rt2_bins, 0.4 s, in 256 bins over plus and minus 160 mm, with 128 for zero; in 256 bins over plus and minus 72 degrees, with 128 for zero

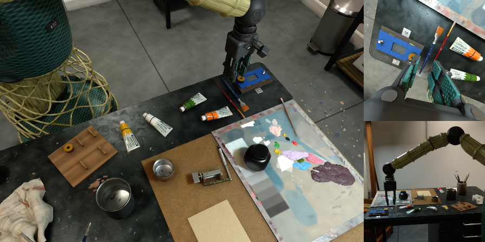R 850 82 787, 0 1 -100, -55 -84 -1, 31. Base. Camera 930 -573 1430, -21 52 -83, 92 39 1

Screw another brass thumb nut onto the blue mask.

0 86 78 136 128 128 156 185 128 128 128
